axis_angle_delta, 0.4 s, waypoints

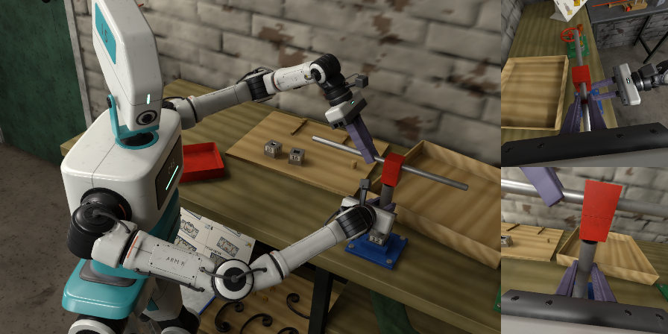R 687 154 153, 39 84 -38, 91 -42 0, 31. L 633 180 285, 56 -23 -80, -39 -92 0, 16. Base. Camera 502 -999 1025, -13 82 -56, 99 17 2

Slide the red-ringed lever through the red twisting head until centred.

right position: 0.0 0.0 0.0; rotation: 0.48 -0.69 0.54 0.2; gripper: 0.0
left position: 2.0 -0.9 0.0; rotation: -0.08 -0.95 0.31 0.3; gripper: 0.0
base: 0.0 0.0 0.0
